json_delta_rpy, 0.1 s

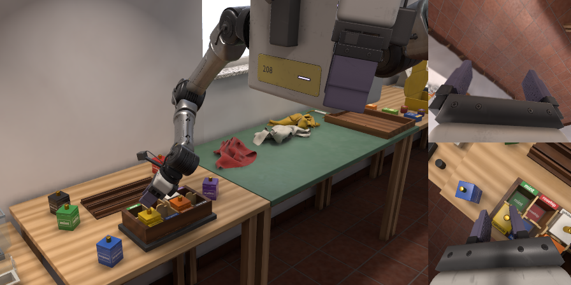R 324 -325 157, 51 -41 -75, -62 -78 0, 36. L 428 419 669, 19 -2 -98, -77 -62 -13, 94. Camera 797 691 785, -54 -76 -37, -81 58 0

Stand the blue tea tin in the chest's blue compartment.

{"right": {"position": {"x": 23.3, "y": 4.1, "z": -1.1}, "rotation": {"roll": -0.1, "pitch": 0.1, "yaw": 3.3}}}
